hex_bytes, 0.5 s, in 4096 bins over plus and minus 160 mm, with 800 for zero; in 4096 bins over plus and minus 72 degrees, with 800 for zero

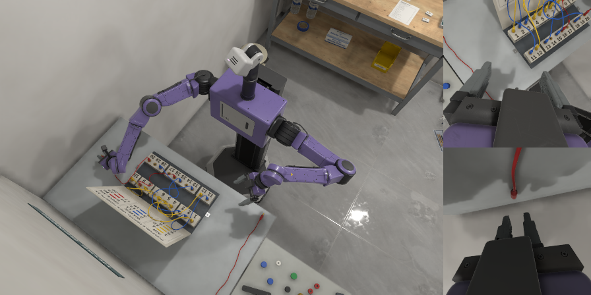R -624 1562 717, -65 55 53, -64 0 -77, 25. L 97 1349 439, -63 77 -12, -19 1 98, 94. Base. Camera 2477, 1 90 44, 100 -1 0

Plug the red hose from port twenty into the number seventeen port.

94980C92E7F58007F4BAA800800800800800800000800800800
